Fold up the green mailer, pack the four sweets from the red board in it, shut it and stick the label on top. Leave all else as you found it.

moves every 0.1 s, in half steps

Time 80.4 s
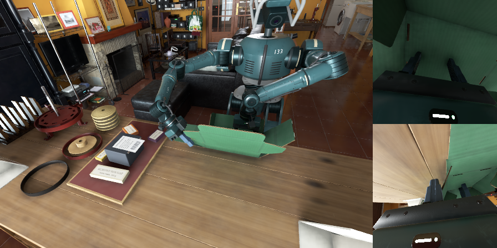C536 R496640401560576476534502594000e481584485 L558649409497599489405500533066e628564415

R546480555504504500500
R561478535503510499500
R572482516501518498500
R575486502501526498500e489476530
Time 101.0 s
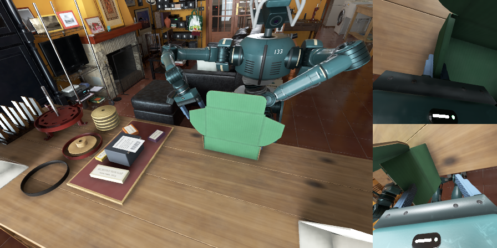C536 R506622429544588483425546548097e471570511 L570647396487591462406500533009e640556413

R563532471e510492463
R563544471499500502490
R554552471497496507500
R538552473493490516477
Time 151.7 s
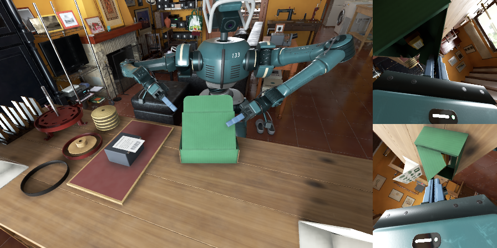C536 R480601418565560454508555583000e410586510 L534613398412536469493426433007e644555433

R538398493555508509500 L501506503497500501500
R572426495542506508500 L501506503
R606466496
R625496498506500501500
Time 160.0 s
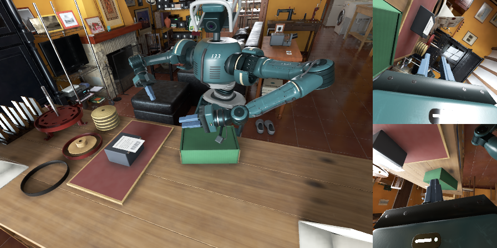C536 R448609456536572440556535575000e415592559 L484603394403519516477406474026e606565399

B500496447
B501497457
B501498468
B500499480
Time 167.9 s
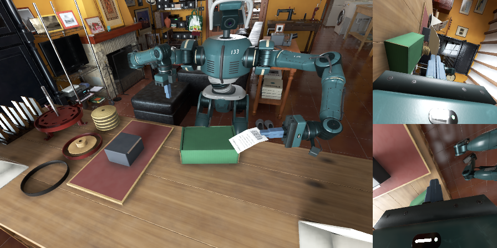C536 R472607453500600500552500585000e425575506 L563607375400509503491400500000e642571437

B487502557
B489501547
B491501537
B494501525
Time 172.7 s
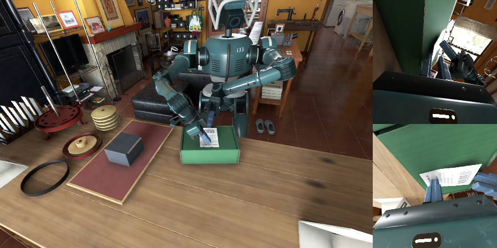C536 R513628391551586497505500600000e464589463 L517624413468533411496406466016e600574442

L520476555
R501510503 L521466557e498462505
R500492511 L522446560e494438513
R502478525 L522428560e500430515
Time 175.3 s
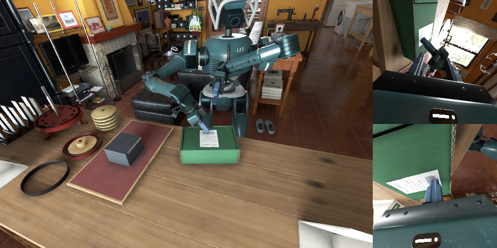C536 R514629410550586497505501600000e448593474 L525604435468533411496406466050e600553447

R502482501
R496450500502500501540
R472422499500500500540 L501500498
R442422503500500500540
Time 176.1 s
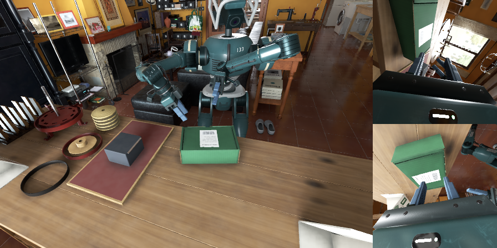C536 R487607411550586497505500600048e441582480 L525604435468533411496406466050e600553447

R387456505
R398460503
R437476503
R478492501
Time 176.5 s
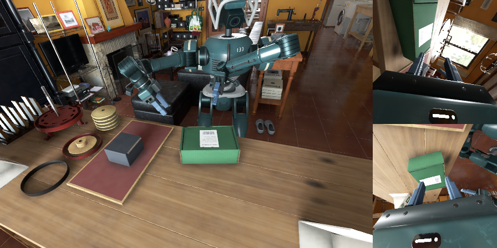C536 R470600413551586497505500600051e438579484 L525604435468533411496406466050e600553447

L500500500
hold
hold
hold
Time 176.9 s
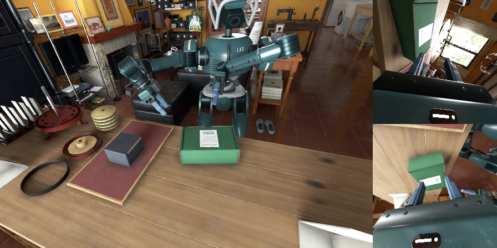C536 R470600413550586497505500600051e438579484 L525604435468533411496406466050e600553447

hold
hold
hold
hold
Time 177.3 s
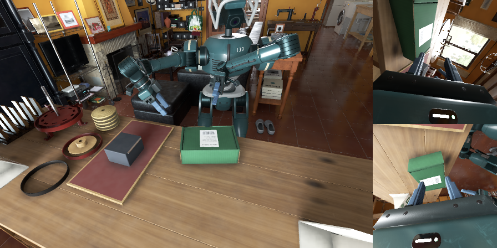C536 R471600412550586497505500600051e438579484 L525604435468533411496406466050e600553447

done
